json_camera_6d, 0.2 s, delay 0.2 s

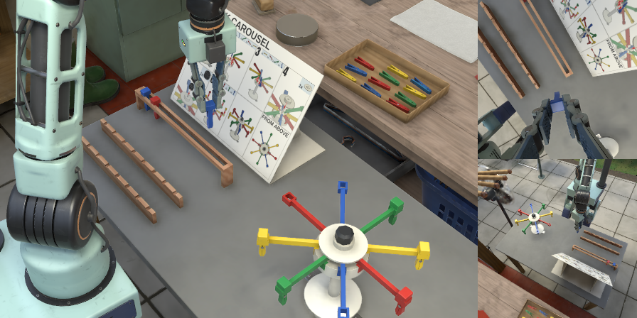R -61 -121 1346, -1 70 71, 92 -27 29, 20. Base. Camera 1152, 0 -70 -71
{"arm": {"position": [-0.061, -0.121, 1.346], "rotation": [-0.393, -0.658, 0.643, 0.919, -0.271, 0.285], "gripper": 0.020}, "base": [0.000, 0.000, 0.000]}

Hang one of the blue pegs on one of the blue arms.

{"arm": {"position": [-0.009, -0.064, 1.274], "rotation": [-0.285, -0.678, 0.677, 0.959, -0.191, 0.211], "gripper": 0.000}, "base": [0.000, 0.000, 0.000]}
